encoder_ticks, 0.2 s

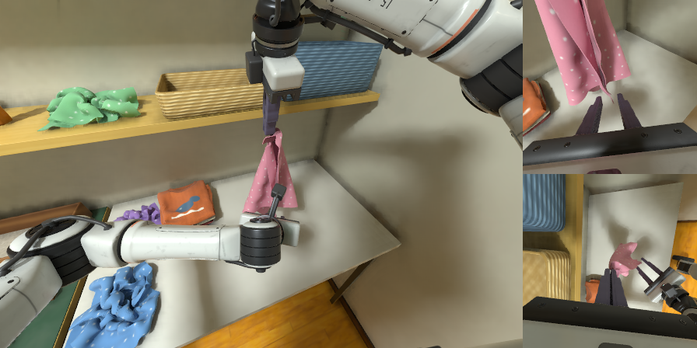R joints 114 26 -82 89 -88 102 150, 521 -113 1198, 34 -5 -94, -94 -7 -34, 2. L joints 70 5 -93 109 -153 83 80, 454 -121 933, 63 -29 -72, -42 -91 0, 36. Torso joints 398. Base. Head -12 40. Camera 153 -18 1376, 75 -16 -64, -21 -98 0
3345,2342,1114,3063,1050,3210,3755,2,2848,2110,991,3283,303,2997,2963,36,398,0,0,2048,1912,2504

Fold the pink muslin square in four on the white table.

3345,2342,1115,3063,1051,3210,3755,1,2849,2108,994,3268,306,2985,2955,36,398,0,0,2048,1912,2504
